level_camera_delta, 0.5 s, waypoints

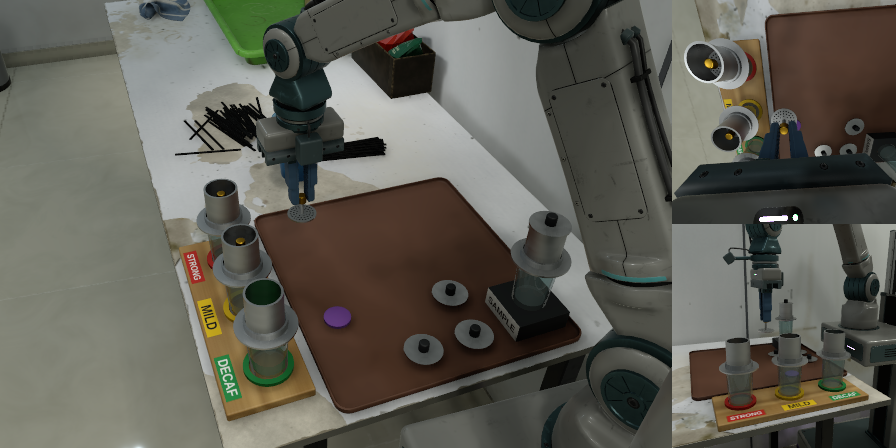R -41 551 755, 0 100 0, 93 0 38, 13. Camera 743, 1 63 78, 100 -2 0

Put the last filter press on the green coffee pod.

R450478347500500500497
